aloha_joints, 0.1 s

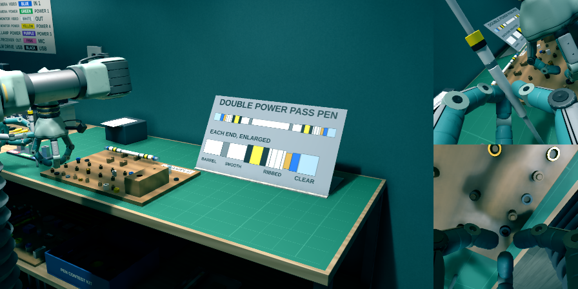R joints 91 12 -99 103 -121 98 62, 436 14 38, 1 0 -100, -100 2 -1, 19, tips 0 -17 132, 15 9 133, -15 8 133. L joints 54 69 -87 120 -116 -22 -80, 466 149 110, 54 -84 -1, -84 -54 1, 5, tips 0 16 147, 6 -5 144, -5 -6 143. Torso joints 289. Base. Camera -281 -974 446, 82 50 -29, 52 -85 0
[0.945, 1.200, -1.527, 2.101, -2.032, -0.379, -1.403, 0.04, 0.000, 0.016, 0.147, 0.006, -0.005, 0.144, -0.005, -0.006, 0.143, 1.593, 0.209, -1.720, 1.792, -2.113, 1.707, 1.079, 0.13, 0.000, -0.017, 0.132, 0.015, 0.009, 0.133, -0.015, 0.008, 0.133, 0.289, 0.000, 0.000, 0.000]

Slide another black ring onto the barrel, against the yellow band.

[0.943, 1.198, -1.531, 2.097, -2.034, -0.377, -1.403, 0.00, 0.002, -0.006, 0.134, -0.007, 0.007, 0.134, 0.004, 0.007, 0.135, 1.572, 0.205, -1.732, 1.781, -2.128, 1.691, 1.083, 0.13, 0.000, -0.018, 0.132, 0.015, 0.009, 0.133, -0.015, 0.008, 0.133, 0.289, 0.000, 0.000, 0.000]
